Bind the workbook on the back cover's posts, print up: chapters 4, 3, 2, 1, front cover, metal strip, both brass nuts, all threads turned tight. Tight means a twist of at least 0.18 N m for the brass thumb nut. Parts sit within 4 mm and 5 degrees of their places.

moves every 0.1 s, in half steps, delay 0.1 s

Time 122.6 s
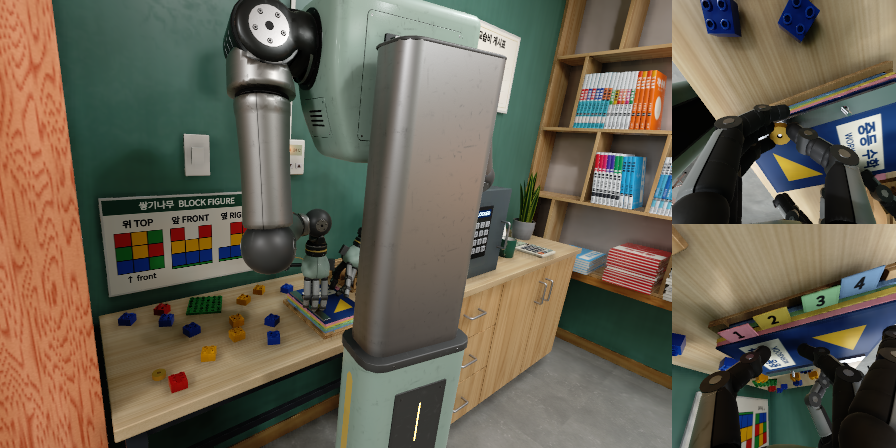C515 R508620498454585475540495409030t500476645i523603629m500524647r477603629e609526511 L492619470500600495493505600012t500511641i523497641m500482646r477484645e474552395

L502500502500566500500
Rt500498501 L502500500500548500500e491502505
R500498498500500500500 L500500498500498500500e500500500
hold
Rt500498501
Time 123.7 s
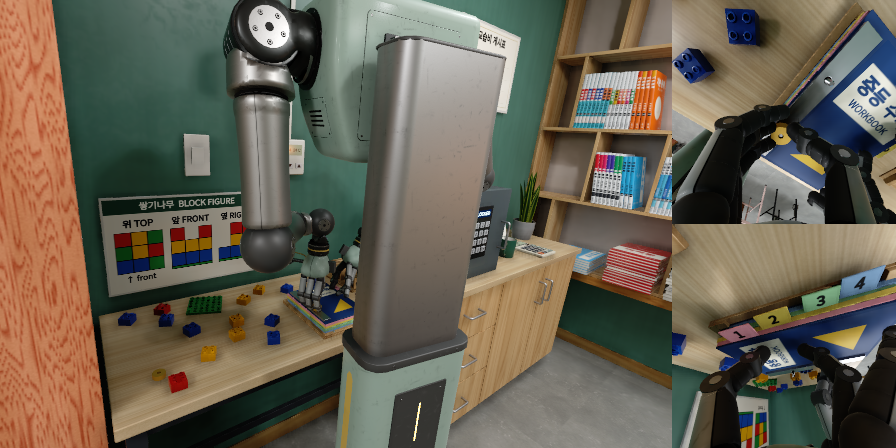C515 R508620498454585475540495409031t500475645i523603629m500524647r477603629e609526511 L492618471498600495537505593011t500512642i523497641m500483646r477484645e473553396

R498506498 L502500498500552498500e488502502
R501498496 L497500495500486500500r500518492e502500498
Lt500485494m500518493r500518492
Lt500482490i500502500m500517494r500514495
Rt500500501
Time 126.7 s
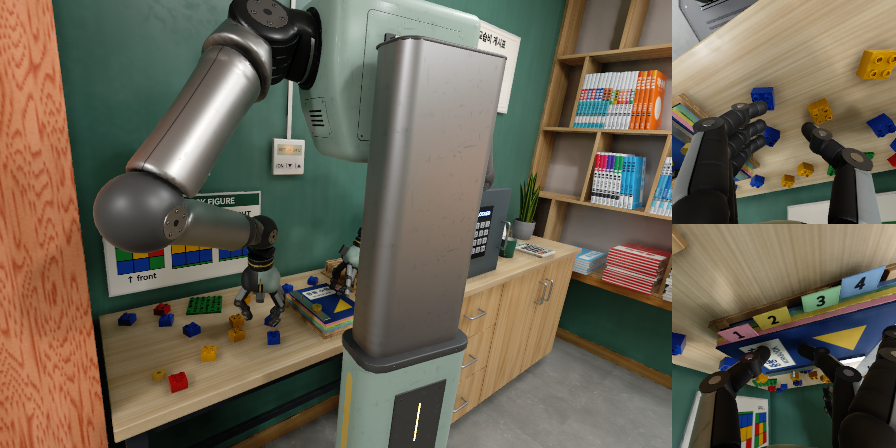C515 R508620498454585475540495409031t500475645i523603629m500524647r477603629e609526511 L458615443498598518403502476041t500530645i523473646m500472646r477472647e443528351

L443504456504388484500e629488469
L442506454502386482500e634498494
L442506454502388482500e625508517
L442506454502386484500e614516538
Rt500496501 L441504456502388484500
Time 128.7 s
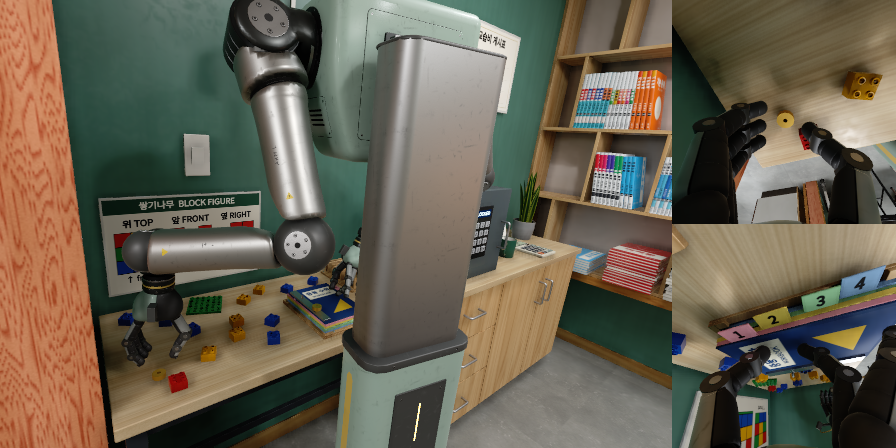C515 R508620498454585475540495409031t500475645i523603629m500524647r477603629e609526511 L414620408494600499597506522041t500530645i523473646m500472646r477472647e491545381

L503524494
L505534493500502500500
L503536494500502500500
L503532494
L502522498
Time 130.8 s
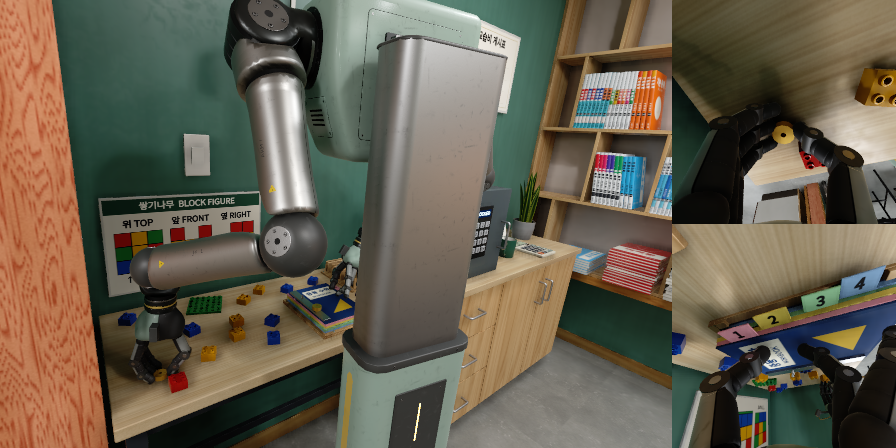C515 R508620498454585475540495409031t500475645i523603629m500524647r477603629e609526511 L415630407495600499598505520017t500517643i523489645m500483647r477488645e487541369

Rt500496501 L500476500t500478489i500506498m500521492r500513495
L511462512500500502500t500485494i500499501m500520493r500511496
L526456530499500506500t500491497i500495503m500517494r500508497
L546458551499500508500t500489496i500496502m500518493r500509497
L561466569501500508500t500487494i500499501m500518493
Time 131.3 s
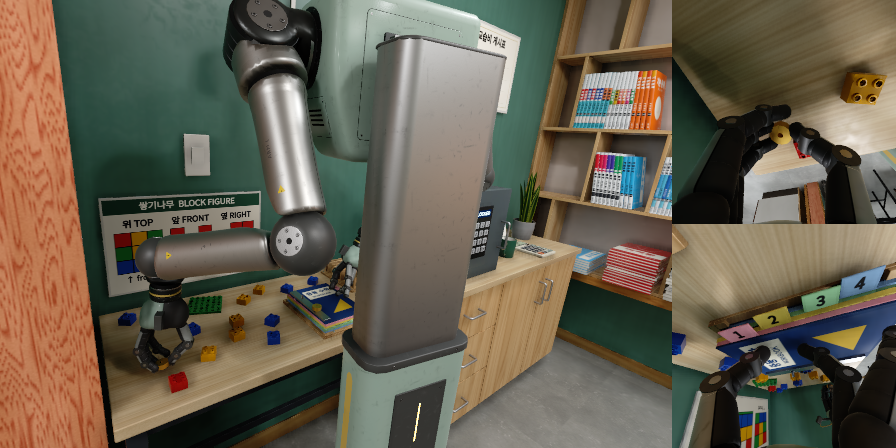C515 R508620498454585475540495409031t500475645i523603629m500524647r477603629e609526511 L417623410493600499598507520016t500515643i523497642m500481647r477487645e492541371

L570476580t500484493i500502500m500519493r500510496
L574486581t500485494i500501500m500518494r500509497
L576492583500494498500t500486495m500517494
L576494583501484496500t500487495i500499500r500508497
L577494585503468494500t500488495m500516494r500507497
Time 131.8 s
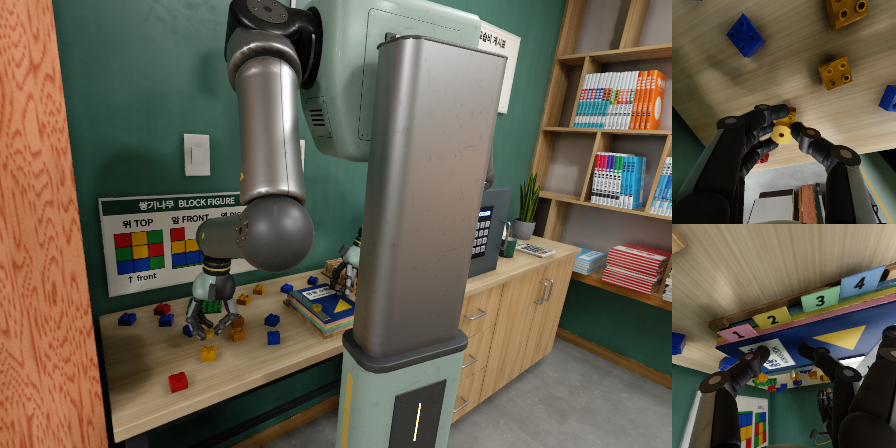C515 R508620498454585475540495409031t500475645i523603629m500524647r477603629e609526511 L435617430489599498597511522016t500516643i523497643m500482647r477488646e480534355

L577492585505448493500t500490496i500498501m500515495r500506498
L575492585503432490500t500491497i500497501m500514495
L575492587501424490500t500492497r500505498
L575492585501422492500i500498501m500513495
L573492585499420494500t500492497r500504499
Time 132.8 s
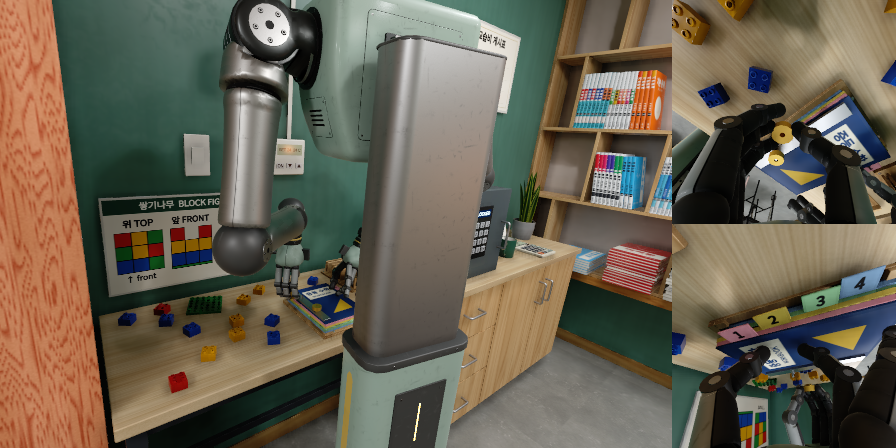C515 R508620498454585475540495409031t500475645i523603629m500524647r477603629e609526511 L476613477503600494511505599017t500517644i523492645m500483647r477488646e463552391

L530496532497466506500i500499500r500503499e483504566
L520496519497480504500m500511496e488502545
L507498507500492502500t500496499i500497501m500509497r500501500e497500520
Rt500496501 L500498500500498500500m500508497
L498498498
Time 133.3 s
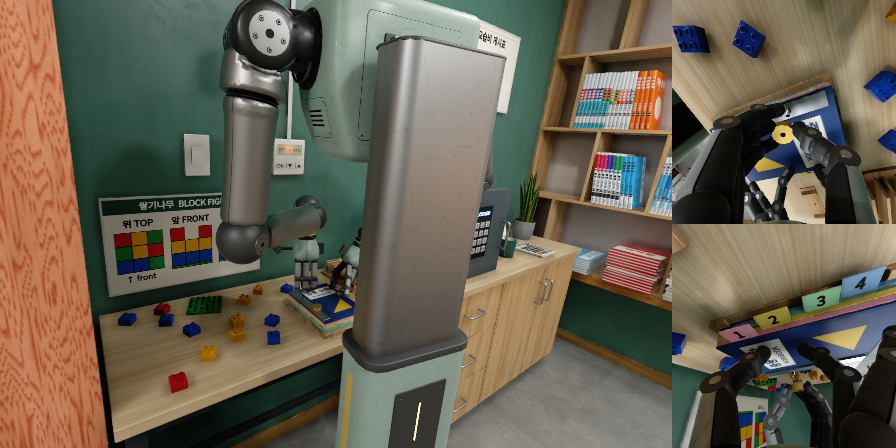C515 R508620498454585475540495409031t500475645i523603629m500524647r477603629e609526511 L483613485501600492483508598017t500518645i523491645m500483647r477488646e459553406

Lt500496498r500500499
L496500497
L490502499502500500500t500497499m500507498
L486506498504500501500t500495498m500508497r500501500
L486512498504500501500t500492497i500501499m500509497r500502500e503502496
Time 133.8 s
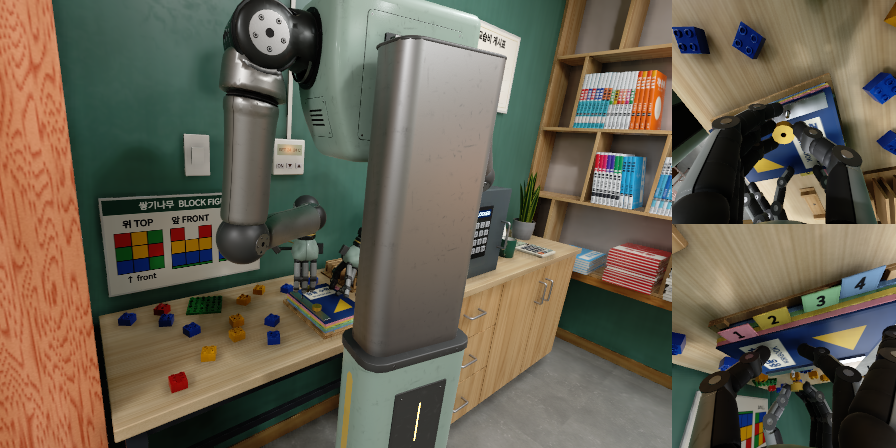C515 R508620498454585475540495409031t500475645i523603629m500524647r477603629e609526511 L482613485501600492483508598018t500519645i523490645m500484647r477488645e459553405

L490512499e502502502
L496506497t500492497i500502499e501500504
Lt500492497i500501500m500510497r500502499e499498504
L500500498r500503499
hold
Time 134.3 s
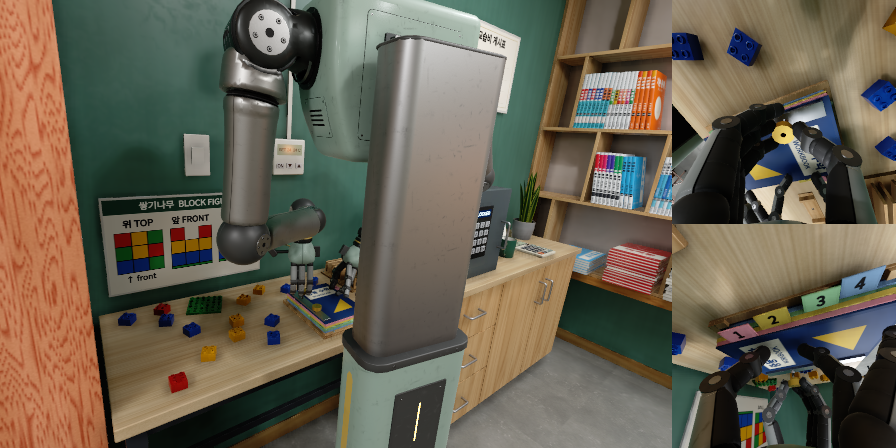C515 R508620498454585475540495409031t500475645i523603629m500524647r477603629e609526511 L480615485501600494483506598017t500518644i523491645m500483647r477488646e459553405

hold
Lr500502499
Rt500497501
L498498500
L496498499
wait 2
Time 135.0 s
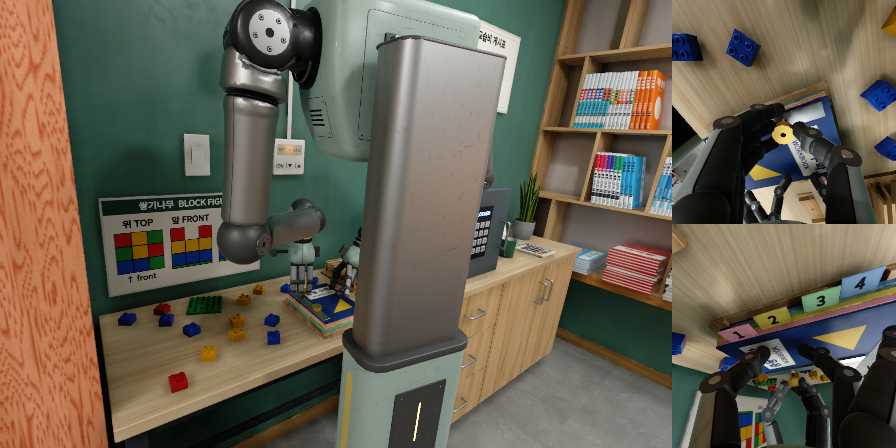C515 R508620498454585475540495409031t500475645i523603629m500524647r477603629e609526511 L480615485501600494483506598017t500518644i523491645m500483647r477488646e459553405

hold
L500500498
L500502498
L500504498
L500506498e503502505
L500508498e505502507
L500508498e507500507
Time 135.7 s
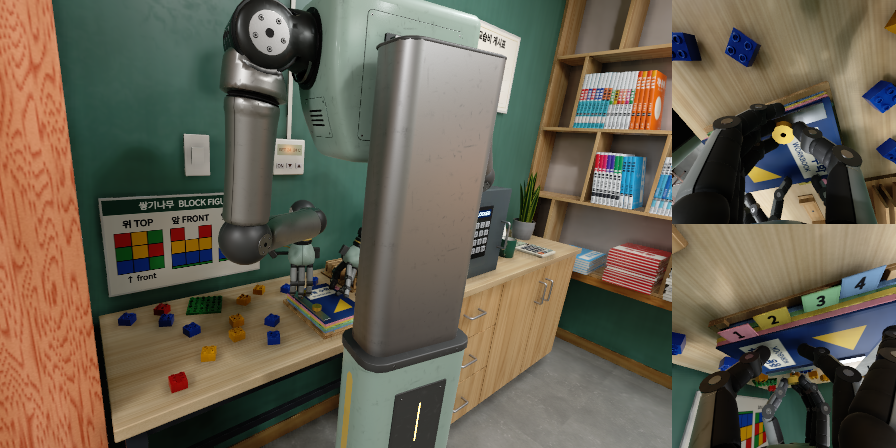C515 R508620498454585475540495409031t500475645i523603629m500524647r477603629e609526511 L480617485501600494483506598017t500518644i523491645m500483647r477488646e460553406

L500508498e509500505
L500508498e509500505
R500498498500500500500 L500498498m500511496
Lt500490497i500501500m500512496r500503499
hold
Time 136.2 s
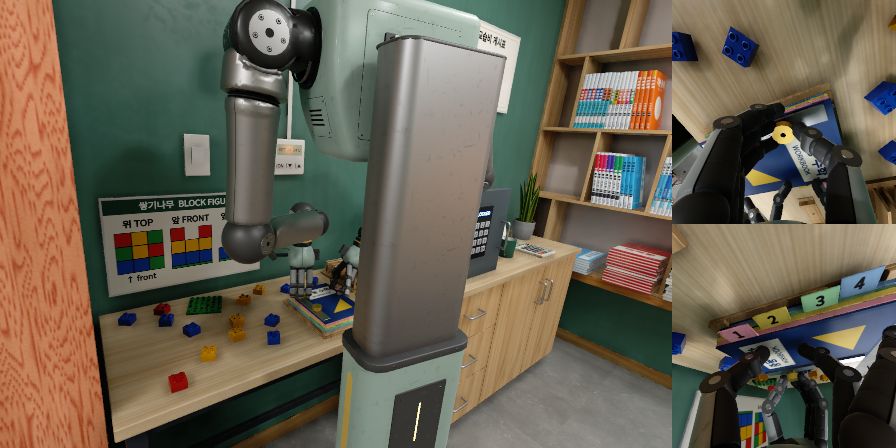C515 R508619498454585475540495409032t500474645i523603629m500524647r477603629e609526511 L480618485501600494483506598017t500518644i523491645m500483647r477488646e461553407

R498500498
Lt500491497
Rt500499501
hold
L500500498500512500500t500494498i500499500m500510496r500502500
R498502498 L498500500502528500500r500501500
R498504498t500499500 L498500502502556498500
R500506498t500499500 L497500504500588498500t500495499
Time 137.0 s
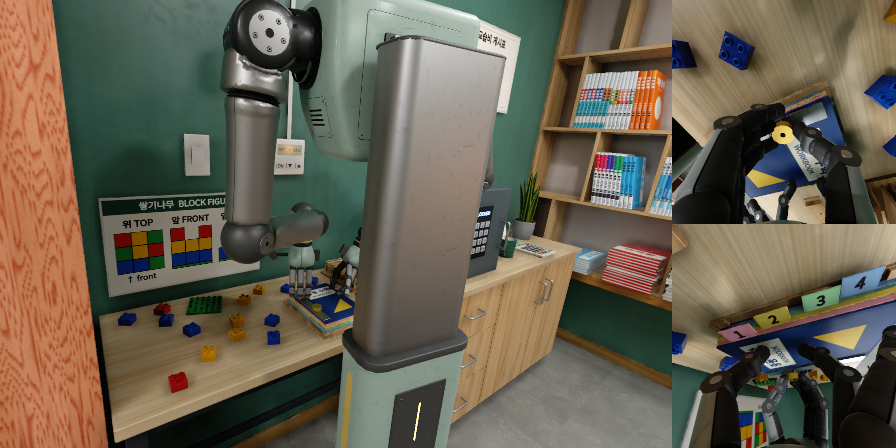C515 R508619498454585475540495409031t500474646i523603629m500524647r477603629e609526511 L480618485500600494493506600017t500518644i523492645m500483647r477488646e461553407

L499500504500606500500
R501506496 L499500506502612500500t500494498
L501500504502612498500t500492497r500502499
L501500504500610498500
L502500502500612500500t500491497i500501500m500510496
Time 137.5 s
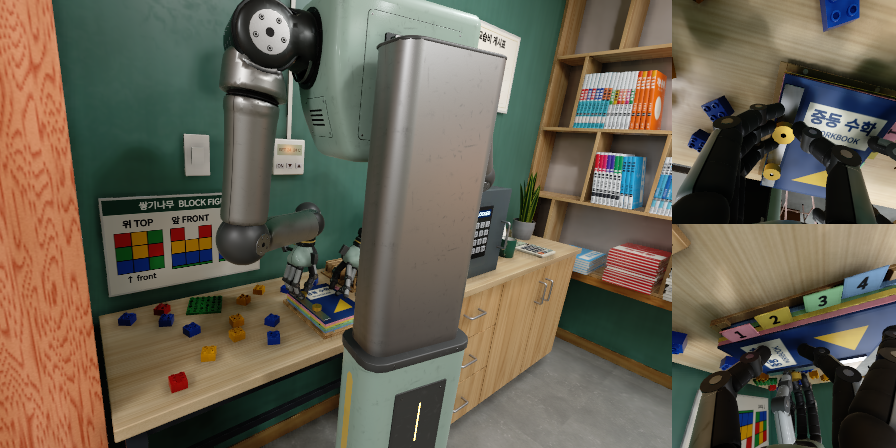C515 R507620498453585476540496409031t500475645i523603629m500524647r477603629e609526511 L481618487496600496577506564017t500518645i523491645m500484647r477488646e459553404

L502500502502612500500
L502500500502610498500
L502500500500612498500
L500500498500612500500
L500500498502612500500
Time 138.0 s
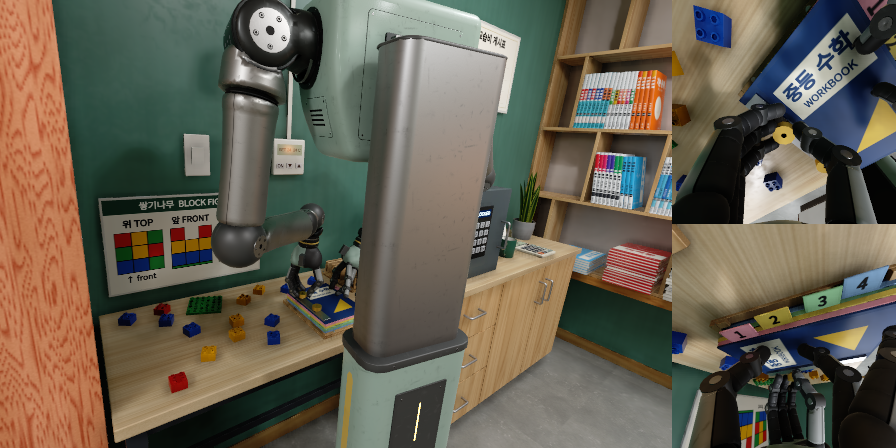C515 R508620498453585476540496409031t500475645i523603629m500524647r477603629e609526511 L483618487495600501593505465016t500518645i523492645m500484646r477489645e459553400

L500500498502612500500
L499500496502612500500
L497500495502612498500
L497500495500612498500t500489496m500509497e520502501
L495500495500610500500
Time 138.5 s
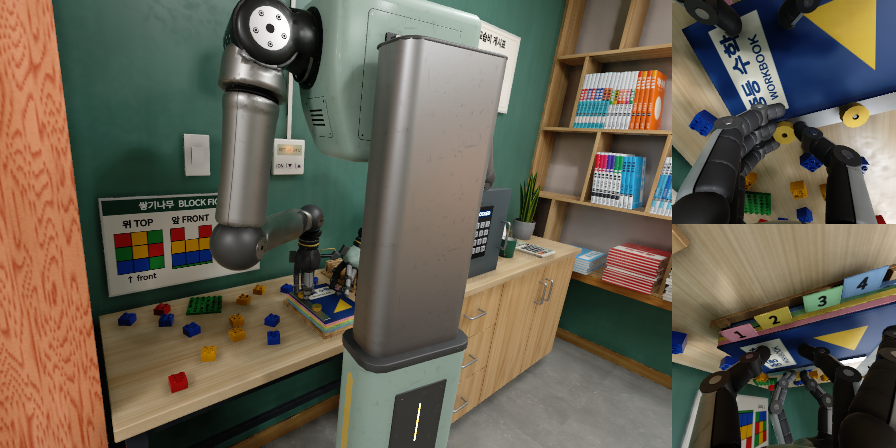C515 R507620498453585476540496409031t500475645i523603629m500524647r477603629e609526511 L484618486499600506515506401017t500519645i523492645m500485646r477490645e460552396

L492500497502610498500
L492500499502612498500m500510497
L490500499500610498500
L490500501500610500500
L490500503500608500500
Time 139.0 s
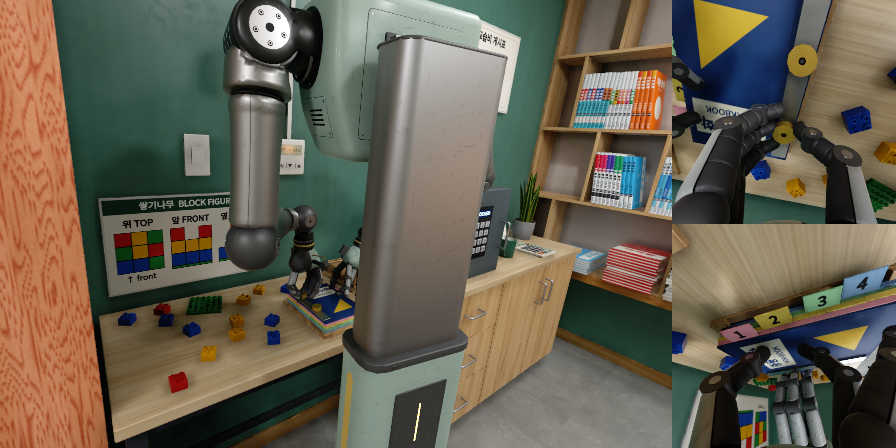C515 R507620498453585476540496409031t500475645i523603629m500524647r477603629e609526511 L483618483506600504422507438017t500518645i523492645m500484647r477489645e467553399

L490500503500606498500e543500528
L490500503498604498500e544498518
L491500505500604500500e532498516
L491500505500606500500e516500514
L491500505500606500500t500492498m500513496e508500513
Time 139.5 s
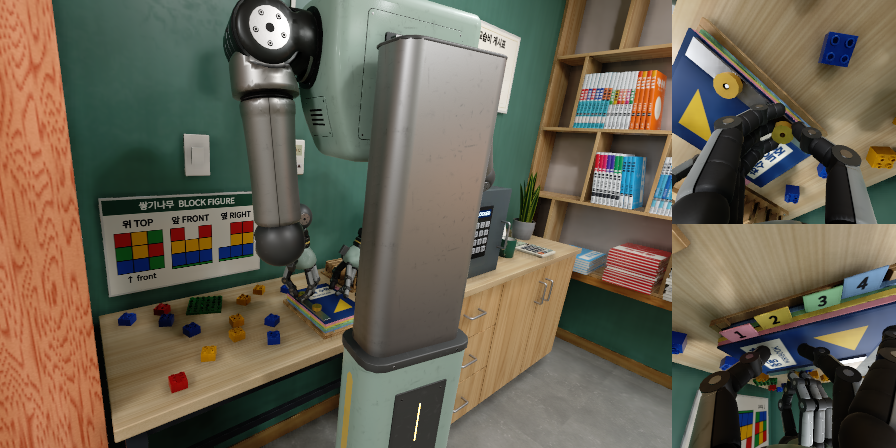C515 R507620498453585476540496409031t500475645i523603629m500524647r477603629e609526511 L481618483508600498406508534017t500517644i523492645m500483647r477488646e477552406

L493500505500608500500e498500516
L493500505500610500500e490502515
L495500505500612500500t500494498i500499500m500510496e484502512
L495500505500612500500t500496498e479502509
L495502505500612502500i500498501m500509497r500502500e476504511
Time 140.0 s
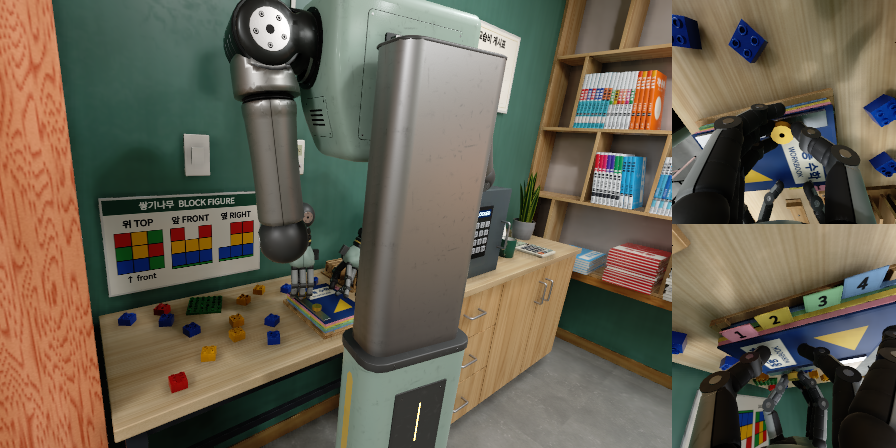C515 R507620498453585475540496409031t500475645i523603629m500524647r477603629e609526511 L480618485502600493481508598017t500517645i523492645m500482647r477487646e477552409

Rt500498501 L495500505500610502500t500496499m500511497e476504513
L497500506500612500500t500494498i500499500m500511496e476502513
L495502505500594500500t500492497i500501499m500511496r500503499e474500511
L494500503500552500500t500493497m500510496r500502499
L494500501m500509497
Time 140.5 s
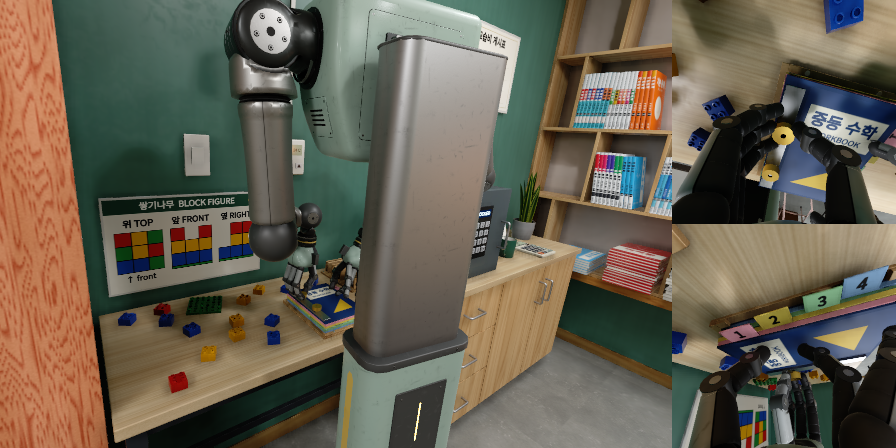C515 R508620498453585476540496409031t500475645i523603629m500524647r477603629e609526511 L481618486495600495573508568016t500518645i523491645m500484647r477488646e472553412

Lt500491497m500509497
Lt500488496i500502500m500511496r500503499
L492500501500492500500t500493498i500501500m500507498r500502500
L492500499500476500500t500499500i500499500m500501500r500501500
L492500499500466502500t500501500m500499500r500499500
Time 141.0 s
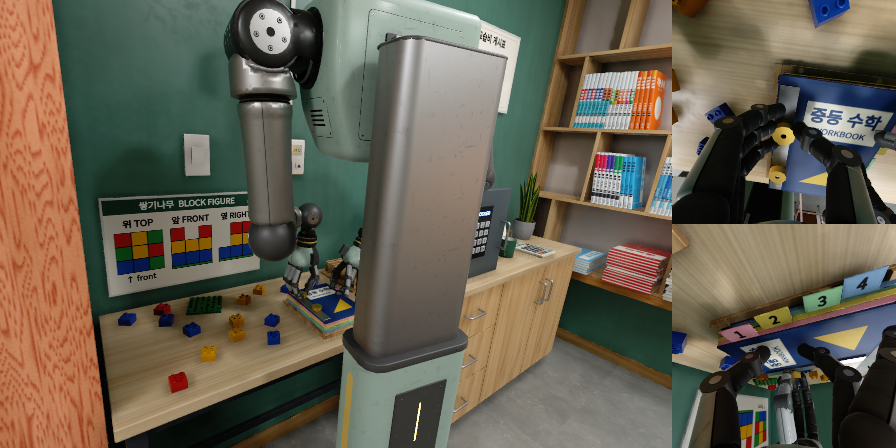C515 R508620498453585476540496409031t500475645i523603629m500524647r477603629e609526511 L481618486495600495576507565016t500518645i523492645m500484646r477488646e472553412

R501506496 L492500499502474502500t500501500i500498500
L494500497502466500500i500498500m500499500r500499500
L497498495502428498500t500501499i500498500m500498500r500499500
L499498494502394498500t500504499i500495500m500495500r500496500
L501496494504382501500t500508500i500488501m500492500r500489500
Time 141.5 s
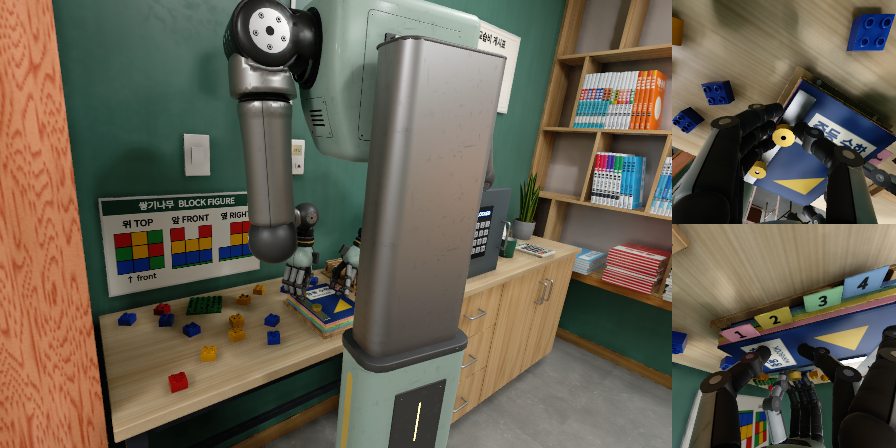C515 R507620498453585476540496409031t500475645i523603629m500524647r477603629e609526511 L480618486498600493537507592021t500521645i523490644m500482647r477485646e473553409

L501496494504380501500i500487502m500492500r500488500
L499498494502380500500t500504501i500490502m500495500
L501500492502382500500t500501500i500494501r500497500
L503498492500382502500
R501506496t500497501 L503498492500382502500
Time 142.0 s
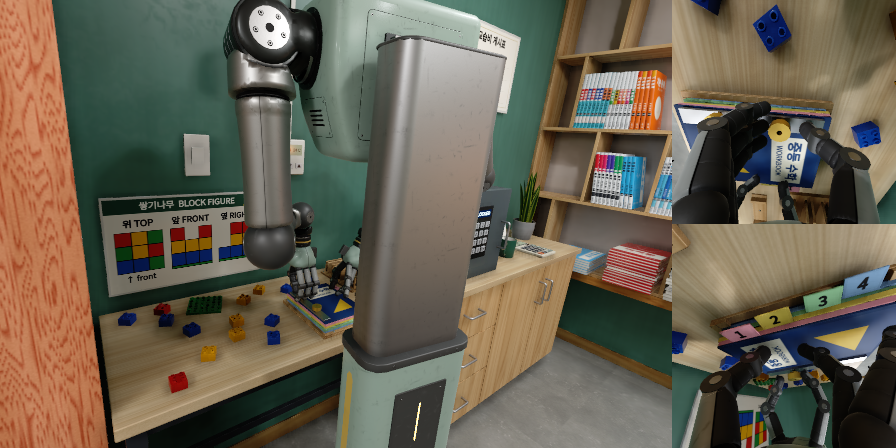C515 R507620498453585476540496409031t500475645i523603629m500524647r477603629e609526511 L480618485504600496432505573035t500527645i523476646m500474647r477473647e473553401

L505500493500382500500r500501500
L505500493500382500500
L506498497502382502500
L506500499500382502500
L504500499500382500500
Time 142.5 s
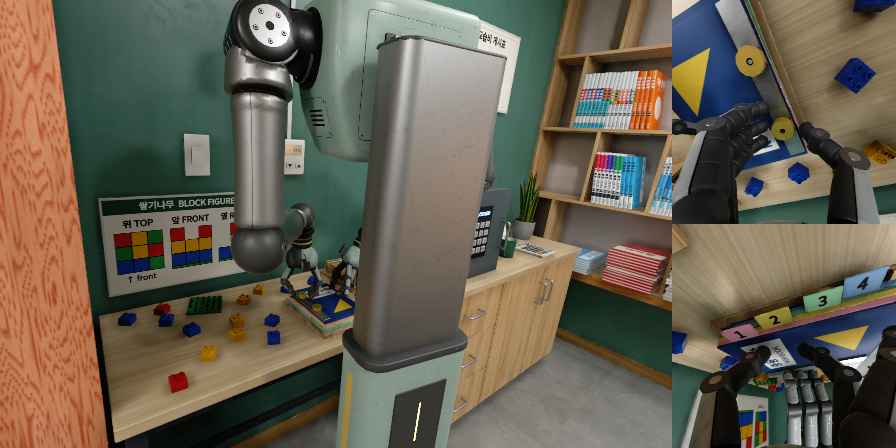C515 R507620498453585476540496409031t500475645i523603629m500524647r477603629e609526511 L482618484504600501404505471035t500527645i523475646m500474647r477474647e469552394

L504498501500384500500
L506498503500384500500
L506500503500382502500
L504500503500382502500
L499500504500380502500e483504534
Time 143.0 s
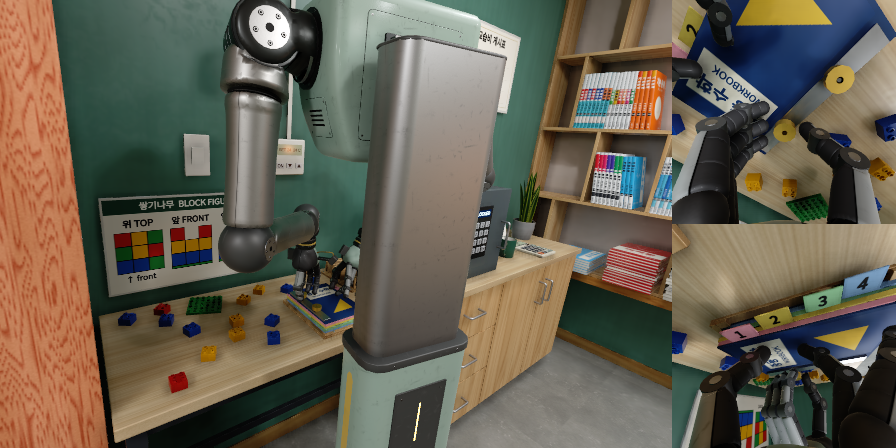C515 R507620498453585476540496409031t500475645i523603629m500524647r477603629e609526511 L483618485501600505483505401035t500527645i523475646m500474647r477474647e464552394

L499500504500382500500
L499498504500382500500
L497500504500380502500
L497500504500384502500
Rt500496501 L495500503500386500500
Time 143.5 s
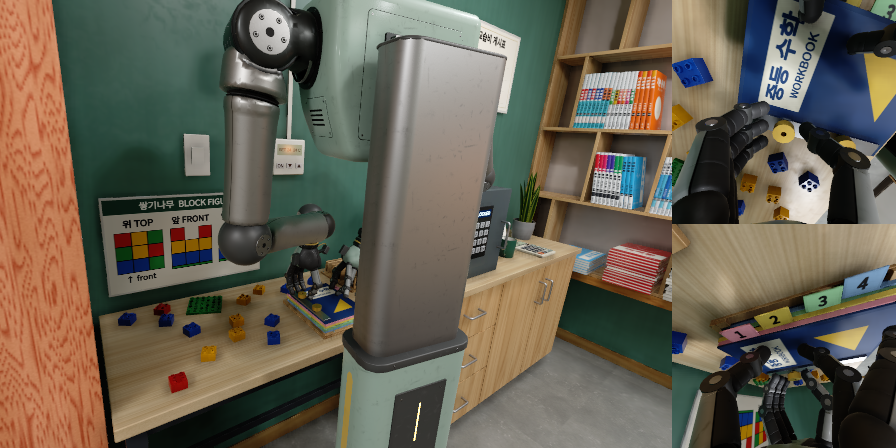C515 R507620498453585476540496409031t500475645i523603629m500524647r477603629e609526511 L483618487495600503581505442035t500527645i523475646m500474647r477474647e460553404

L494498501498386500500e493500537
L494498499498386500500e489498525
L492500499498384502500e492498515
L492500497500382502500e499500506
L492498497500380502500e502500502
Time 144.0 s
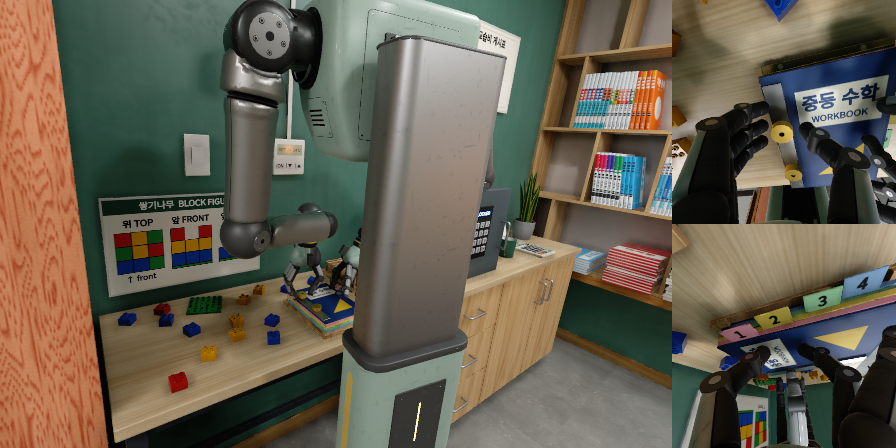C515 R507620498453585476540496409031t500475645i523603629m500524647r477603629e609526511 L481618487495600497589505545035t500527645i523475646m500474647r477474647e458553412

L495498495500382500500e506502499
L495500493500384500500e511502495
L497500494500380500500e513502492
L497500494498382500500e513500492
L497500492498382500500e515500494
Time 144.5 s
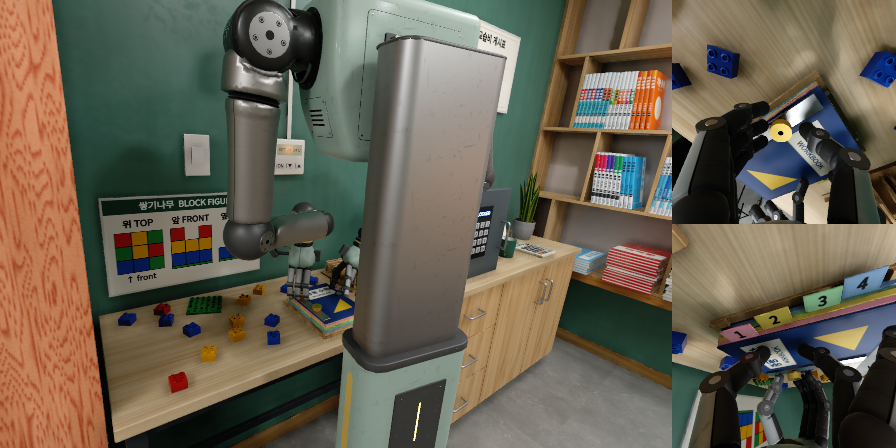C515 R507620498453585476540496409031t500475645i523603629m500524647r477603629e609526511 L480618486501600495498505600035t500527645i523475646m500474647r477474647e460553411

L499502492500398502500e517500494
L501504496500440502500e519500494
L500508498
hold
Rt500497501 Lt500501501
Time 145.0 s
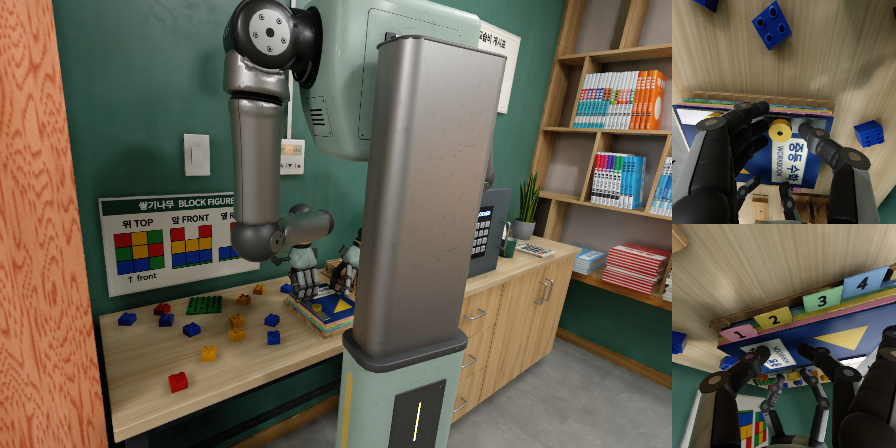C515 R507620498453585476540496409031t500475645i523603629m500524647r477603629e609526511 L480619485503600496442505581034t500526644i523475646m500474647r477474647e465553410

hold
Lt500502501
L499502496t500500501i500502500m500503500r500502500
L499496496498506498500t500496501i500506500m500506500r500506500
L499492496498510498500t500492501i500509500m500509500r500509500
R501508496 L499494496500512500500t500490500i500507500m500505500r500510500
L498496498500514500500t500494500i500505500m500500499r500505500
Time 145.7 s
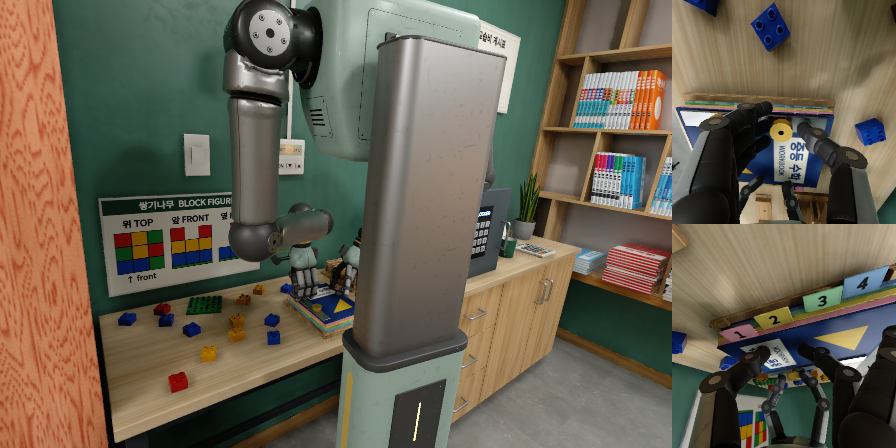C515 R507620498453585476540496409031t500475645i523603629m500524647r477603629e609526511 L480618485503600496445505583027t500523645i523480647m500479647r477479647e463553410

Rt500497501 L498498500500518500500i500502500m500502499
L498498500500532500500t500492496i500504498m500507498r500503498
L500498502500568500500t500487494i500506498m500510498r500506498
L499498504500602498500t500488495i500505498r500504498
L501498504502616498500t500488495m500510497r500505498
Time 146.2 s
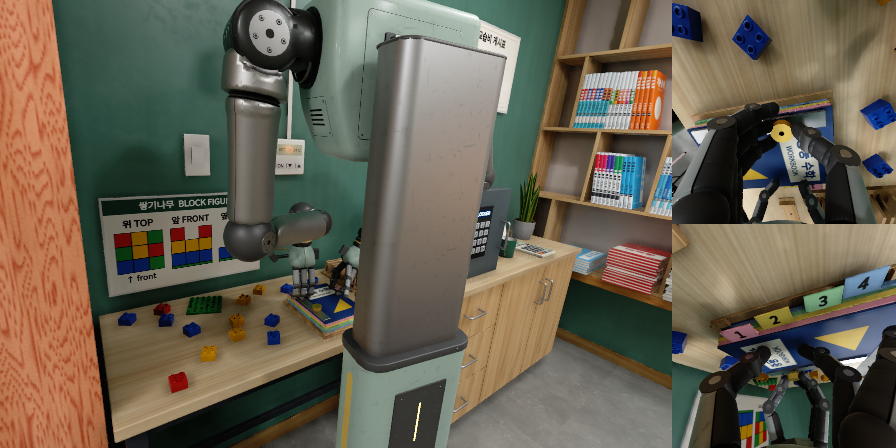C515 R507620498453585476540496409031t500475644i523603629m500524647r477603629e609526511 L480618485501600495474505596019t500517644i523487645m500480647r477485646e461553409

L504498503502618498500t500485493i500503498m500512496r500506497
L504498501500618498500t500483492i500504498m500513495r500508497
L504498501500618498500t500480490i500505498m500514495r500508497
L502498498502620498500t500477488i500505498m500516494r500510496
L503498496502616498500t500476487i500505498m500517494r500511496
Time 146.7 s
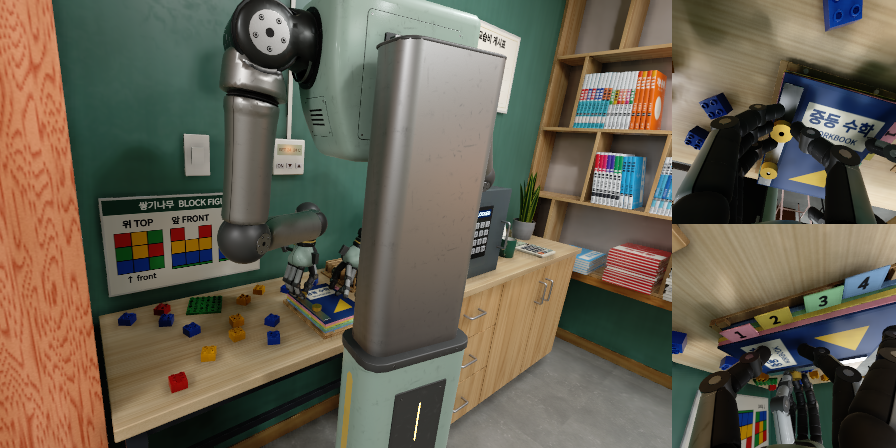C515 R507620498453585476540496409031t500475644i523603629m500524647r477603629e609526511 L481618487496600496575506566017t500516644i523492643m500481646r477486645e459553406

L503498496500618498500i500503499
Rt500497502 L501498496500618498500i500502500m500518494r500511496
L499498494502618498500t500476488
L497498494502618498500t500477488m500517494
L497498494500618498500
